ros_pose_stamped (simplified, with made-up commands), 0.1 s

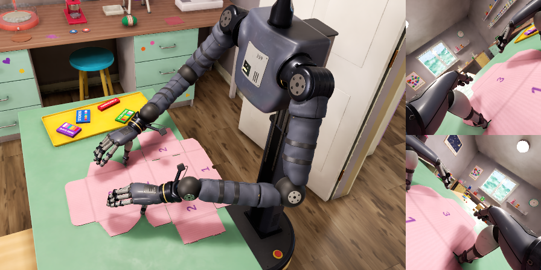R 606 -59 894, 48 22 -85, 77 36 53, 96, tips 17 -10 123, 21 106 124, 4 106 125, -13 107 122, -28 104 102. L 612 146 893, 48 -22 -85, -76 37 -53, 96, tips 14 9 124, 21 -106 124, 4 -106 125, -13 -107 122, -28 -104 102. Base. Camera 778 919 1853, -36 -67 -64, -91 42 7
right_pose: {position: {x: 0.6059, y: -0.0587, z: 0.8935}, orientation: {x: 0.517, y: 0.810, z: 0.234, w: 0.150}}
right_gripper: {position: 0.0960}
right_thumb: {thumb_x: 0.0166, thumb_y: -0.0099, thumb_z: 0.1235}
right_index: {index_x: 0.0211, index_y: 0.1057, index_z: 0.1242}
right_middle: {middle_x: 0.0040, middle_y: 0.1064, middle_z: 0.1253}
right_ring: {ring_x: -0.0125, ring_y: 0.1067, ring_z: 0.1216}
right_little: {little_x: -0.0281, little_y: 0.1044, little_z: 0.1022}
left_pose: {position: {x: 0.6122, y: 0.1459, z: 0.8934}, orientation: {x: -0.513, y: 0.812, z: -0.233, w: 0.152}}
left_gripper: {position: 0.0960}
left_thumb: {thumb_x: 0.0144, thumb_y: 0.0093, thumb_z: 0.1239}
left_index: {index_x: 0.0211, index_y: -0.1057, index_z: 0.1242}
left_middle: {middle_x: 0.0040, middle_y: -0.1062, middle_z: 0.1253}
left_ring: {ring_x: -0.0126, ring_y: -0.1069, ring_z: 0.1215}
left_little: {little_x: -0.0282, little_y: -0.1044, little_z: 0.1022}
base: {forward: 0.0000, left: 0.0000, turn_left: 0.000}

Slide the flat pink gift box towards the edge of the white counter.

right_pose: {position: {x: 0.5693, y: -0.0697, z: 0.8904}, orientation: {x: 0.518, y: 0.810, z: 0.233, w: 0.148}}
right_thumb: {thumb_x: 0.0168, thumb_y: -0.0185, thumb_z: 0.1208}
right_index: {index_x: 0.0211, index_y: 0.1056, index_z: 0.1243}
right_middle: {middle_x: 0.0039, middle_y: 0.1063, middle_z: 0.1253}
right_ring: {ring_x: -0.0126, ring_y: 0.1067, ring_z: 0.1216}
left_pose: {position: {x: 0.5746, y: 0.1345, z: 0.8903}, orientation: {x: -0.515, y: 0.811, z: -0.233, w: 0.148}}
left_thumb: {thumb_x: 0.0204, thumb_y: 0.0192, thumb_z: 0.1209}
base: {forward: -0.0001, left: 0.0000, turn_left: 0.000}
